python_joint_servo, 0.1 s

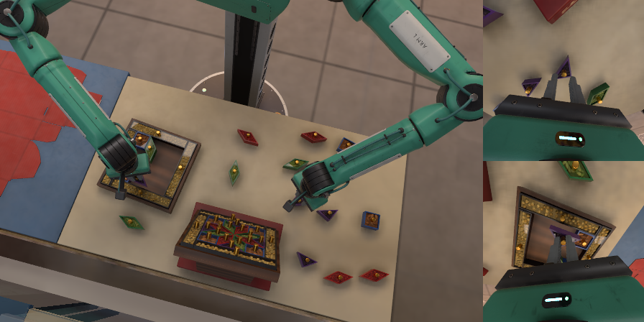R joints 78 25 -106 85 -100 68 -149, 607 -109 98, 0 0 -100, 52 -85 0, 11. L joints 75 65 -112 106 72 -59 8, 477 385 69, 0 0 -100, -64 -77 0, 24. Torso joints 788. Base. Camera 806 247 1139, -33 -7 -94, -35 93 5
right.servo_j([1.359, 0.443, -1.850, 1.478, -1.742, 1.194, -2.595])
right.gripper.move(0.011)
left.servo_j([1.314, 1.127, -1.951, 1.852, 1.255, -1.025, 0.143])
left.gripper.move(0.024)
torso.move(0.788)
base.move(0.000, 0.000, 0.000)

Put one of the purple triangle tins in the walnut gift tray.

right.servo_j([1.359, 0.445, -1.850, 1.480, -1.743, 1.193, -2.595])
right.gripper.move(0.000)
left.servo_j([1.314, 1.123, -1.950, 1.853, 1.254, -1.027, 0.148])
